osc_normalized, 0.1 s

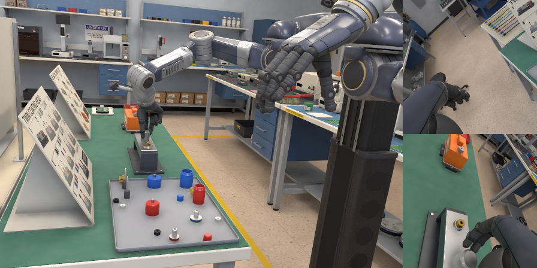R 478 -390 967, 0 0 -100, -44 -90 0, 37, tips 15 21 124, 24 72 126, 6 73 126, -10 41 61, -22 40 55. L 362 380 1226, 0 0 -100, -100 0 0, 96, tips 15 12 123, 21 -106 124, 4 -106 125, -13 -107 122, -28 -104 102. Base. Camera 664 867 1314, -29 -92 -26, -96 28 8

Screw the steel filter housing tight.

[0.001, 0.003, 0.003, -0.004, 0.001, 0.302, 0.22, 0.000, 0.000, 0.000, 0.000, 0.000, 0.000, 0.000, 0.000, 0.000, 0.000, 0.002, 0.006, 0.000, -0.004, 0.010, 0.000, 0.000, 0.000, 0.000, 0.000, 0.000, -1.00, 0.000, 0.000, 0.000, 0.000, 0.000, 0.000, 0.000, 0.000, 0.000, 0.000, 0.000, 0.000, 0.000, 0.000, 0.000, 0.000, 0.000, 0.000]
